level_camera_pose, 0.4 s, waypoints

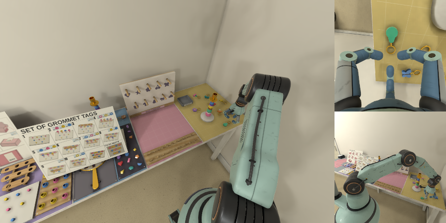R 470 714 588, 0 100 -1, -3 1 100, 34, tips 0 -25 132, 22 12 133, -22 12 133. Base. Head -25 47. Camera 1562, 0 73 68, 100 0 0
R618678397500600499497501600034t500500500i500500500m500500500 B500500500 E500500

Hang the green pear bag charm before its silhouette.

R618690398500600499502501600034i499500500
